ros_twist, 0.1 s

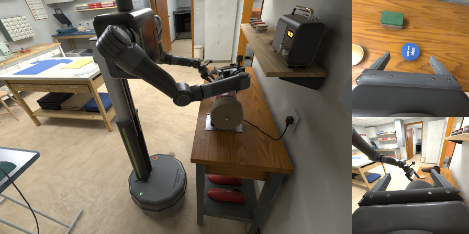R 514 153 1189, -34 94 -2, 94 34 3, 110. L 451 470 946, 67 -1 -74, 2 -100 2, 110. Camera 460 -817 1553, -22 78 -59, 97 20 -9

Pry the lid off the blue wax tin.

right_twist: {linear: {x: 0.012, y: 0.079, z: 0.000}, angular: {x: 0.03, y: 0.17, z: 0.00}}
right_gripper: {position: 0.110}
left_twist: {linear: {x: -0.001, y: -0.011, z: -0.066}, angular: {x: 0.13, y: -0.06, z: 0.00}}
left_gripper: {position: 0.110}
